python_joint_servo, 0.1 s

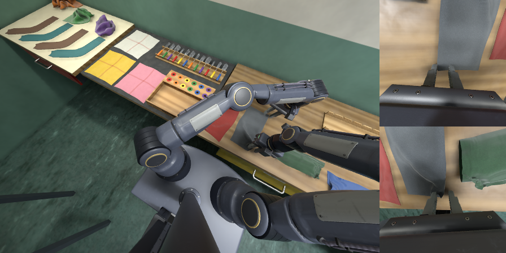R joints -19 19 -18 135 -5 27 9, 311 -161 850, 1 21 -98, -6 -98 -21, 26. L joints -33 89 36 26 -60 95 -131, 536 -173 850, 1 21 -98, 6 98 21, 26. Torso joints 473. Base. Head 30 66. Camera 25 28 1464, 35 20 -91, 50 -87 0
right.servo_j([-0.327, 0.327, -0.321, 2.354, -0.082, 0.467, 0.152])
right.gripper.move(0.026)
left.servo_j([-0.584, 1.554, 0.632, 0.462, -1.042, 1.652, -2.286])
left.gripper.move(0.026)
torso.move(0.473)
base.move(0.000, 0.000, 0.000)
head.move(0.519, 1.154)

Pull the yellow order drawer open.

right.servo_j([-0.343, 0.261, -0.336, 2.343, -0.104, 0.543, 0.164])
left.servo_j([-0.608, 1.545, 0.632, 0.422, -1.034, 1.688, -2.304])
